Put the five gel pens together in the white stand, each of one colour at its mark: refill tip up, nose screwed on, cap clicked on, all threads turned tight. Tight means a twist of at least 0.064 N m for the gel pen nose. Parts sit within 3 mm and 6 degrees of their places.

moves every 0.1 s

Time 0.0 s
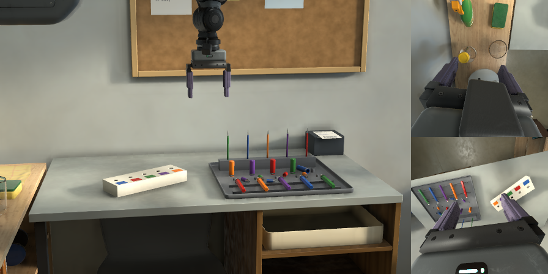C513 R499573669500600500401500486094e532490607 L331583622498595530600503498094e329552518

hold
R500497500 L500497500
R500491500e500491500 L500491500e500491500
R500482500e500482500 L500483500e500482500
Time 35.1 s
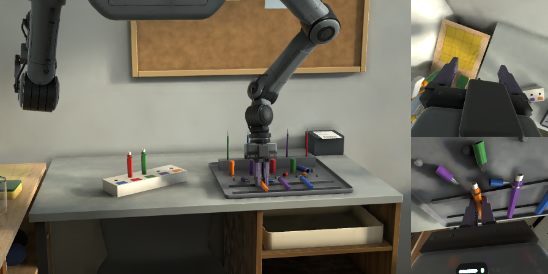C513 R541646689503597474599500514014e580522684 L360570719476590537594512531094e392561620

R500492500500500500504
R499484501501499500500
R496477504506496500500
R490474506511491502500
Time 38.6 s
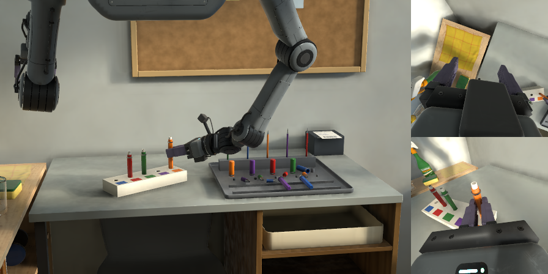C513 R466627717410526535536500593014e562541677 L360570719476590537594512531094e392561620

hold
R501505500
R501509500
R500512500
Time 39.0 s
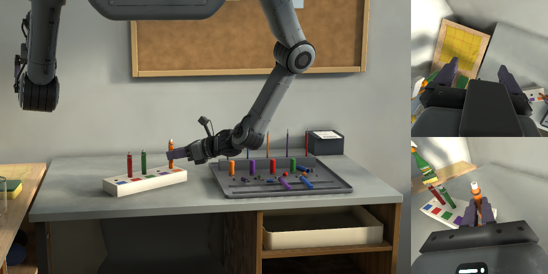C513 R467629717410526535536500593014e561543677 L360570719476590537594512531094e392561620

R500513500
R500510500
R500506500
R500503500
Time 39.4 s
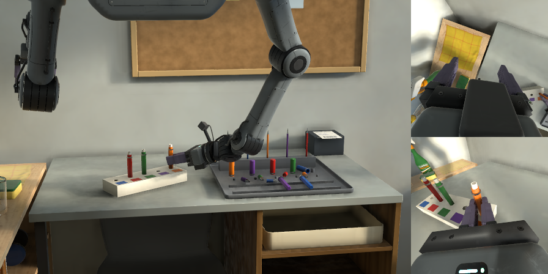C513 R466633717410526535536500593014e557545675 L360570719476590537594512531094e392561620

hold
hold
R500501500500500500510
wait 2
R500501500
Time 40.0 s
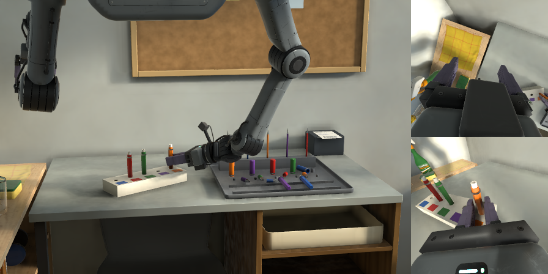C513 R467633717410526535536500593024e557546674 L360570719476590537594512531094e392561620

hold
hold
hold
hold
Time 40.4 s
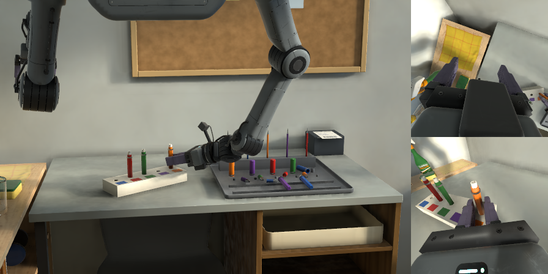C513 R467633717410526535536500593024e557546674 L360570719476590537594512531094e392561620

hold
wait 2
R505495498
R511490496
R520486494
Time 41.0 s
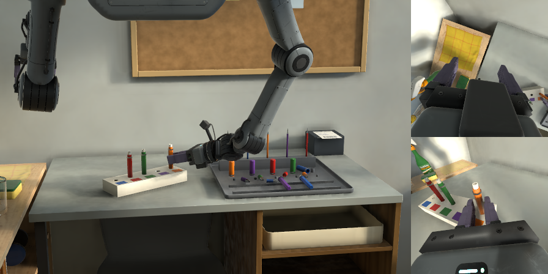C513 R469631716410526535536500593024e560544675 L359570719476590537594512531094e392561620

R526485492499500499500
R536491490497503495500e532478503
R544497491496508490500
R549503491492512484500
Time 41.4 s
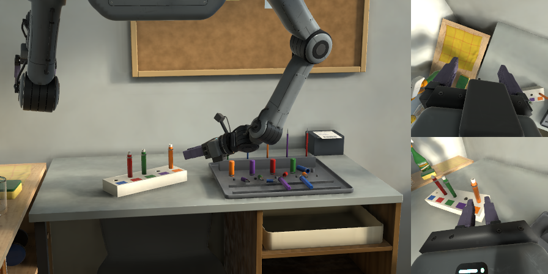C513 R484627712415534539542500591024e575534675 L360570719476590537594512531094e392561620

R550506490488515480500
R551506490486517478500
R551506490485518478500
R552507489483518480500
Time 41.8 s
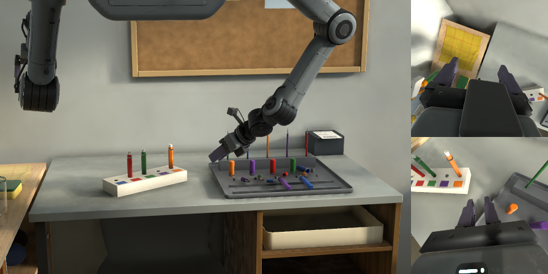C513 R504629708438563547561500579024e589521672 L360570719476590537594512531094e392561620

R552507488481518481500
R552507487479518482500e514474501
R551507487478518483500
R551507486476518484500
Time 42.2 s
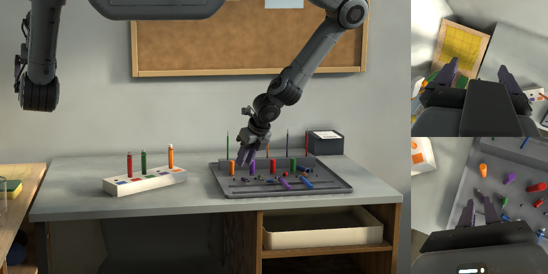C513 R529632702476591534582501557024e596510672 L360570719476590537594512531094e392561620

R550506485475519486500
R546506486474519487500
R542506486473519489500
R533504488475517492500
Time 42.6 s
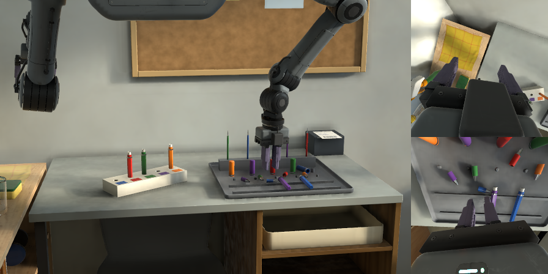C513 R550635696499600501595501532024e595507675 L360570719476590537594512531094e392561620

R526504489478515494500
R517504492483512496500
R509504495488508497500
hold
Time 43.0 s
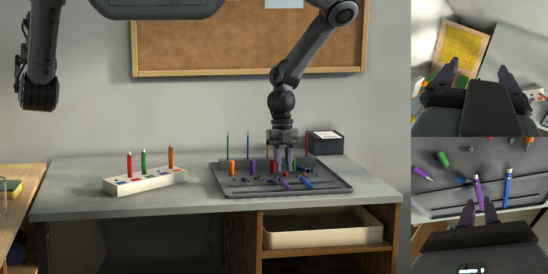C513 R558636692504597476599500515024e591510680 L360570719476590537594512531094e392561620

hold
R500501500
hold
hold
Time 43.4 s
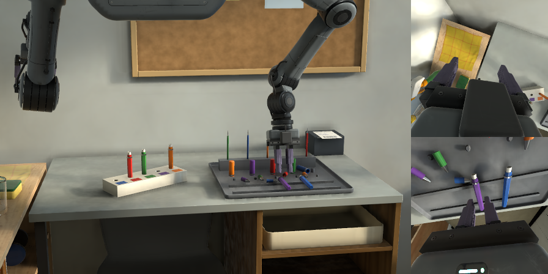C513 R558637692504597474599500514024e590510681 L360570719476590537594512531094e392561620

hold
hold
R499505499
R499512498
R499516498
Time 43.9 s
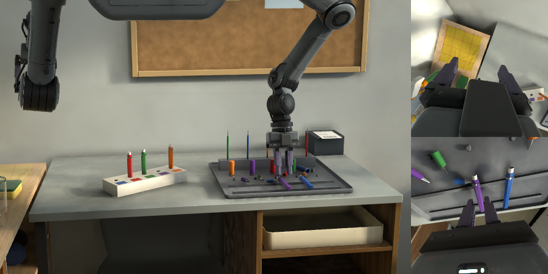C513 R558639692504597474599500514024e589512681 L360570719476590537594512531094e392561620

R500517500
R500515501
R500511500
R500507500
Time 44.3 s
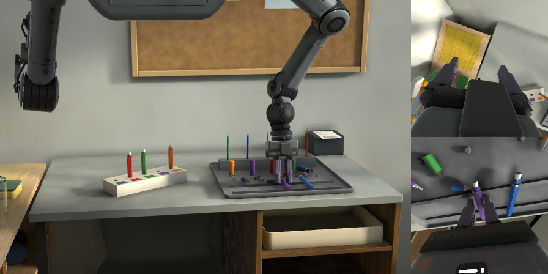C513 R558645691504597474599500514024e586516682 L360570719476590537594512531094e392561620

hold
R500501500
R500501500500500500476
hold
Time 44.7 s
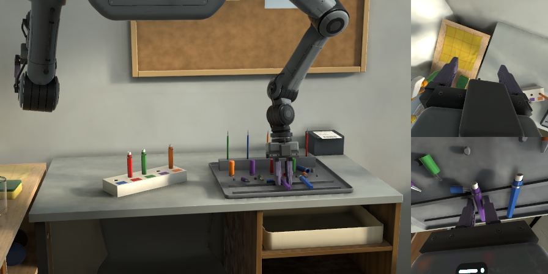C513 R558646691504597474599500514024e585517682 L360570719476590537594512531094e392561620

R500500500
hold
hold
hold
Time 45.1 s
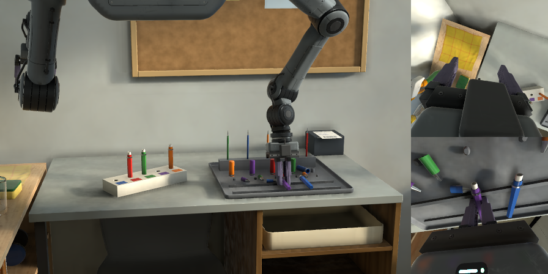C513 R558646691504597474599500514014e585517682 L360570719476590537594512531094e392561620

hold
hold
R500492500500500500495
R500484501
R499475502504497501495
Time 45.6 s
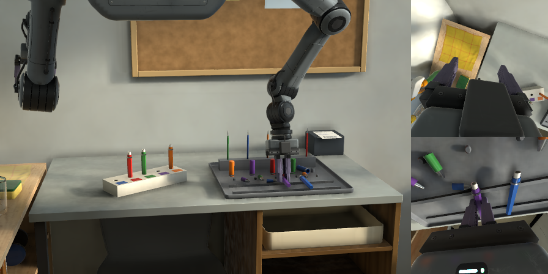C513 R558643692504597474599500514014e587515682 L360570719476590537594512531094e392561620

R496468503509494502500
R489462504514491503500e526470483
R480458507517488504500
R468458509519487506500
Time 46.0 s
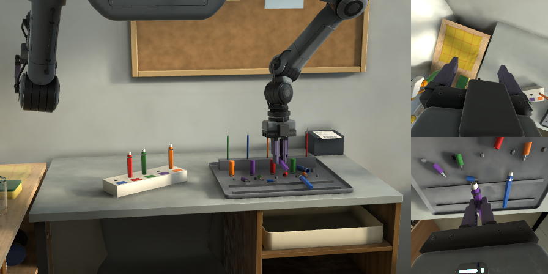C513 R553627694502600494596500527014e598503674 L360570719476590537594512531094e392561620

R458461511519486507500
R451467511519486508500
R445472512518487509500
R442478512518487510500
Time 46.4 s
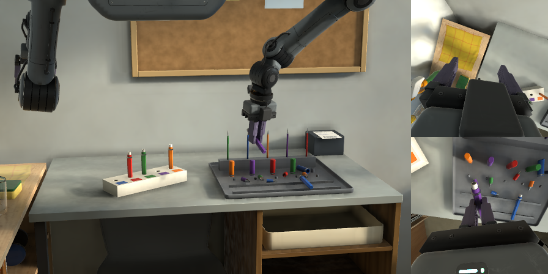C513 R532612698489597521588500547014e602499669 L360570719476590537594512531094e392561620

R440483512518486511500
R439488511517486512500e489517510
R438491511516487512500
R437495511515487513500
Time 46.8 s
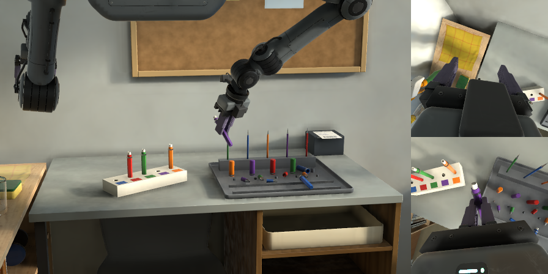C513 R506605703467586540577500564014e597506673 L360570719476590537594512531094e392561620

R437500509515487514500
R438505509514487515500
R439510508513487515500
R444515507513487515500e464534512
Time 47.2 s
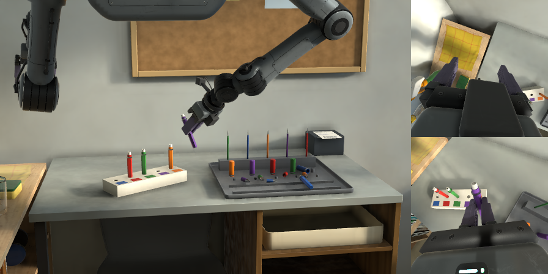C513 R482606707445570546565501576014e585521679 L360570719476590537594512531094e392561620

R449519506512487516500
R458522505511487516500
R468524502510487516500
R479524500508488515500
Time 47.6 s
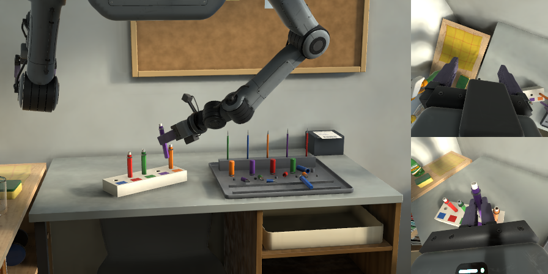C513 R460616709420543543547500588014e570534681 L360570719476590537594512531094e392561620

R487521499506490513500
R493516499504493510500
R497511499503496506500
R500506499501498503500
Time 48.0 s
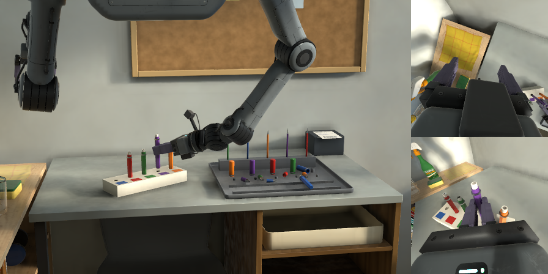C513 R456623709411527536537500593014e561542678 L360570719476590537594512531094e392561620

hold
R500501500
hold
hold
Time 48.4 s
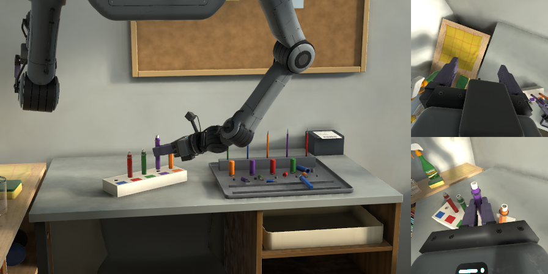C513 R456624709410526535537501593014e561542677 L360570719476590537594512531094e392561620

hold
hold
R500502499
R499503499
R499504500
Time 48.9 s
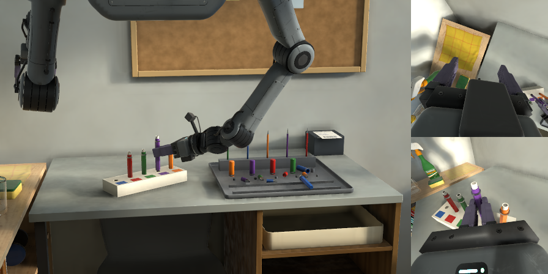C513 R456624709410526535537501593014e560543677 L360570719476590537594512531094e392561620

R500505501
R501505500
R500505500
R500504500
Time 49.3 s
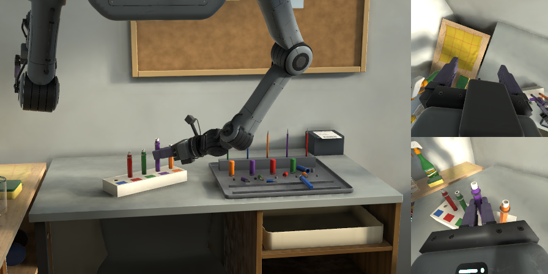C513 R456626709410526535537501593014e559544676 L360570719476590537594512531094e392561620

hold
hold
R500504500
R500509500
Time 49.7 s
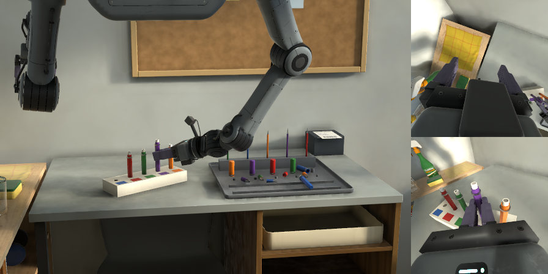C513 R456627709410526535537501593014e558545676 L360570719476590537594512531094e392561620

R499512499
R500512500
R500510500
R500507500
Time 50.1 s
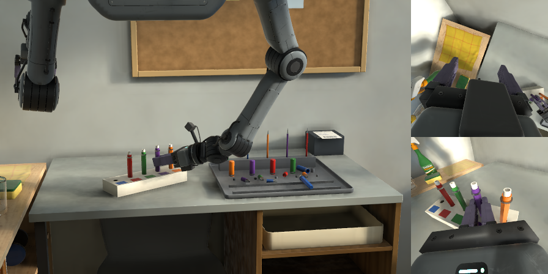C513 R456632709410526535536501593014e554547673 L360570719476590537594512531094e392561620

hold
hold
R500501500500500500510
hold
hold
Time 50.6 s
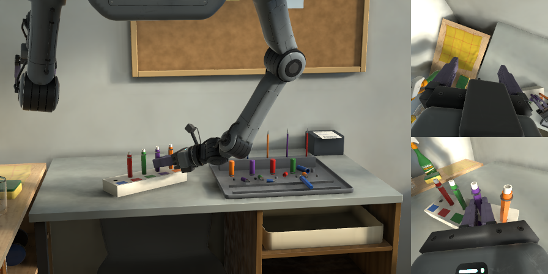C513 R456633709410526535537501593014e554548673 L360570719476590537594512531094e392561620

hold
hold
hold
hold
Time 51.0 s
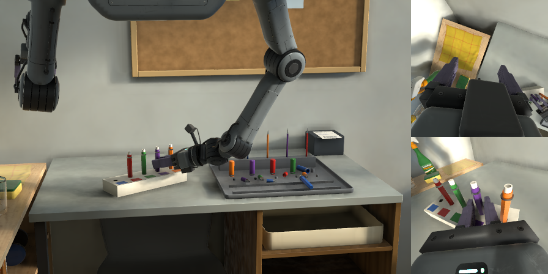C513 R456633709410526535537501593024e553548673 L360570719476590537594512531094e392561620

R505495498
R512489496
R521486494
R527485493500500499500
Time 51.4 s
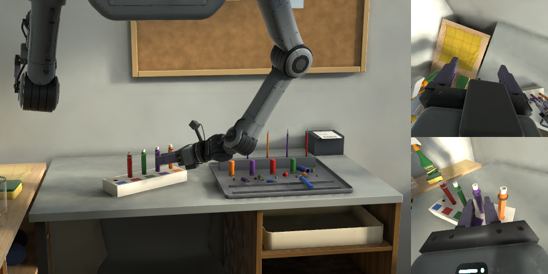C513 R461629707410526535537500593024e560545674 L360570719476590537594512531094e392561620

R538491494498503495500
R549498497495506489500e538474502
R557503497492510483500e541468502
R561505498489514479500e540465499
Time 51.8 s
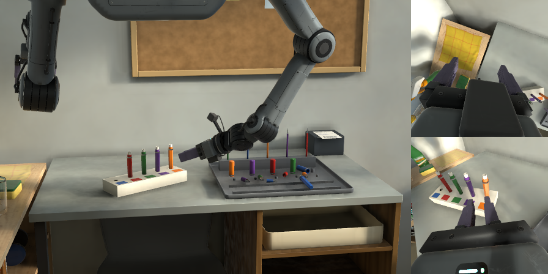C513 R482627706419543541545500589024e577533675 L360570719476590537594512531094e392561620

R563506497486515478500
R564506496484516478500
R565507496483516478500
R565507495481516479500
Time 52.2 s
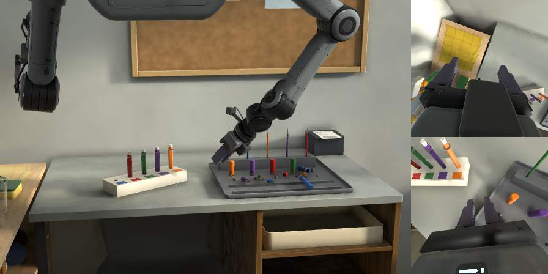C513 R506630704445571544563501577024e592518672 L360570719476590537594512531094e392561620

R565506495480516480500
R565506494478516481500
R564506493477516482500e507478506
R564506492476516483500
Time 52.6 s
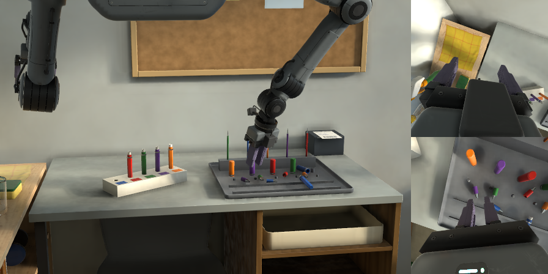C513 R538632701483596524582500557024e598506671 L360570719476590537594512531094e392561620

R560506492475516485500
R556505491473517487500
R549504491472517488500
R542503492472516489500
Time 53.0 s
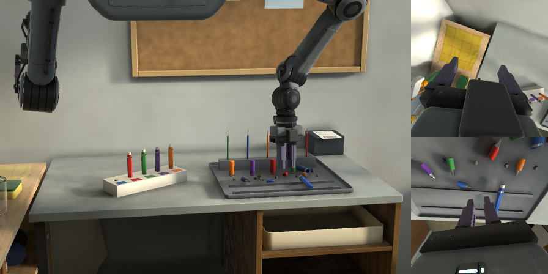C513 R563634697504599487593501536024e595506677 L360570719476590537594512531094e392561620

R532502493474515492500
R524501494478514494500
R516502495483510496500
R509503497489506498500
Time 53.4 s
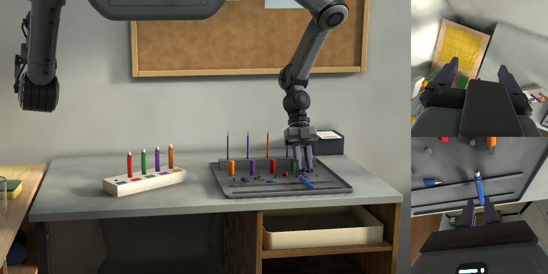C513 R575635694508589455599500517024e584512686 L360570719476590537594512531094e392561620

R504502499494503499500
hold
hold
hold
hold
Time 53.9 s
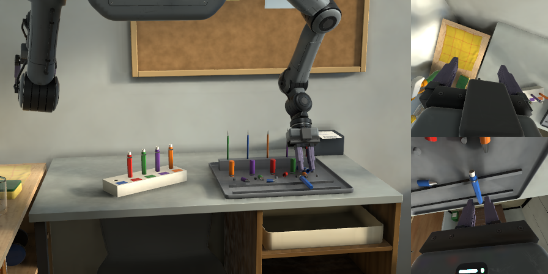C513 R576636694507586450599500514024e581515688 L360570719476590537594512531094e392561620

hold
hold
R499506499
R498512498
R498516498
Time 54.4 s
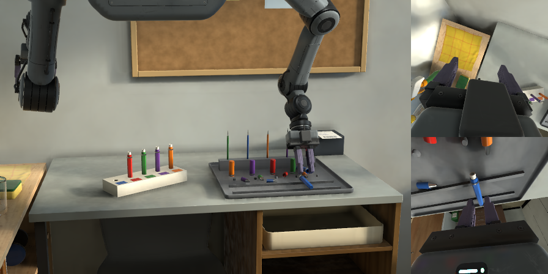C513 R576637694507586450599500514024e579516689 L360570719476590537594512531094e392561620

R500517500
R500515500
R500511500
R500507500
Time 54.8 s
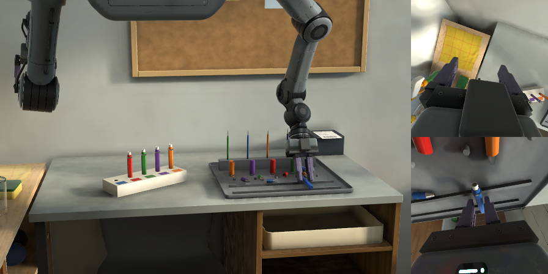C513 R575644693507586450599500514024e574522689 L360570719476590537594512531094e392561620

R500503500
R500501500
R501500500500500500476
hold
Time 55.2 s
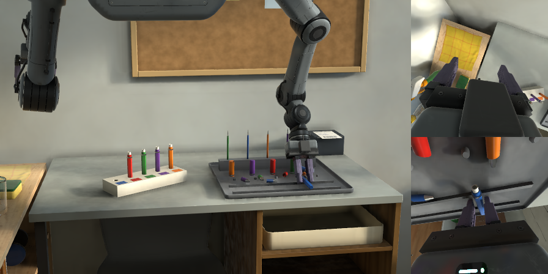C513 R575645693507586450599500514024e574522689 L360570719476590537594512531094e392561620

hold
hold
hold
hold
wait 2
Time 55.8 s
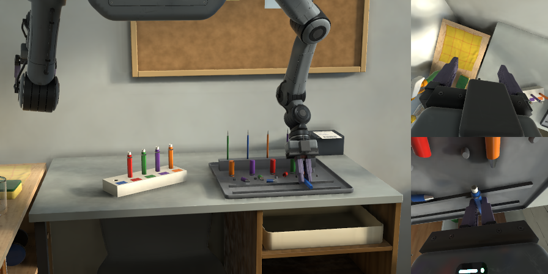C513 R575645693507586450599500514014e574522689 L360570719476590537594512531094e392561620

R500492500500500500504
R500483500501499500500
R499474501504498500500
R495468501506496501500e532467490
